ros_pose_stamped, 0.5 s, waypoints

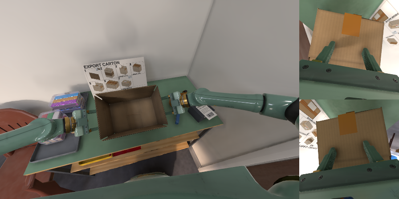R 447 -108 174, 20 84 -51, -84 -11 -52, 70. L 411 198 172, 40 -77 -49, 85 12 51, 70. Base. Head -7 50. Camera 129 -9 631, 64 -8 -77, -12 -99 0
right_pose: {position: {x: 0.4471, y: -0.1083, z: 0.1737}, orientation: {x: -0.728, y: 0.475, z: 0.165, w: 0.467}}
right_gripper: {position: 0.0705}
left_pose: {position: {x: 0.4113, y: 0.1985, z: 0.1722}, orientation: {x: 0.655, y: 0.564, z: -0.116, w: 0.489}}
left_gripper: {position: 0.0702}
base: {forward: 0.0000, left: 0.0000, turn_left: 0.000}
head: {pan: -0.121, tilt: 0.872}

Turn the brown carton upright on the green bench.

right_pose: {position: {x: 0.4498, y: -0.1039, z: 0.1323}, orientation: {x: -0.692, y: 0.562, z: 0.277, w: 0.359}}
right_gripper: {position: 0.0699}
left_pose: {position: {x: 0.4127, y: 0.1962, z: 0.1295}, orientation: {x: 0.619, y: 0.639, z: -0.242, w: 0.387}}
left_gripper: {position: 0.0699}
base: {forward: 0.0001, left: -0.0002, turn_left: 0.000}
head: {pan: -0.118, tilt: 0.872}
